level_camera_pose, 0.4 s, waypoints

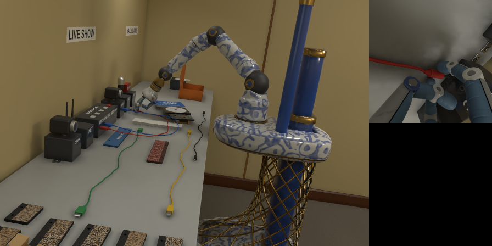R -191 498 1924, -49 87 6, -86 -49 9, 31, tips 0 28 102, 18 11 147, -18 11 147. Base. Camera 508, 3 27 96, 99 -12 0
R452625731451587506414451509031t500500500i500500500m500500500 B500500500

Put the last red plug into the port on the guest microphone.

R453626731451587506414450509030t500500499i501496500m500497499
